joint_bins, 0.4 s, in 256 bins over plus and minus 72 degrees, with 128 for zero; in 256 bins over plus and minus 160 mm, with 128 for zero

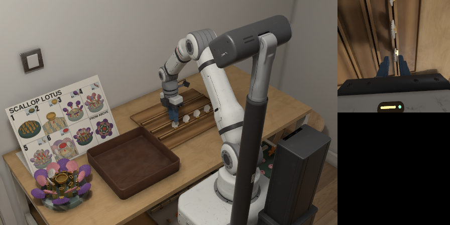R joints 14 42 98 -3 50 79, 568 -135 76, -17 0 -99, -99 2 17, 22. Torso joints 512. Base. Camera -575 844 1205, 62 -52 -59, -64 -77 0

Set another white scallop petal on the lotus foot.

128 131 129 128 124 128 52 128 128 128 128
